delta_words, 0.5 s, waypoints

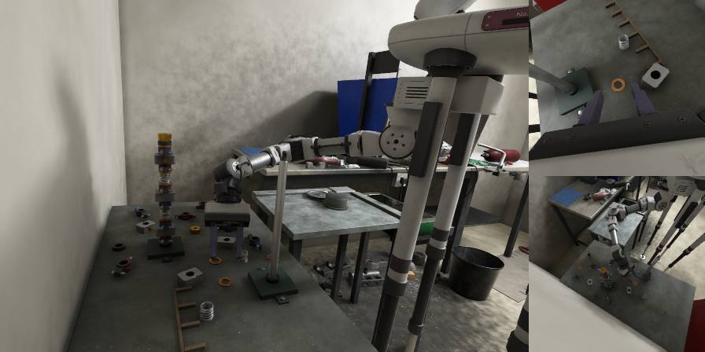R -63 352 615, 9 70 -71, -99 1 -12, 49. Base. Camera 1167, 2 25 97, 100 -8 0

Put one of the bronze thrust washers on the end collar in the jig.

R right 4 down 40 near 36 tipaway 0 B500500500
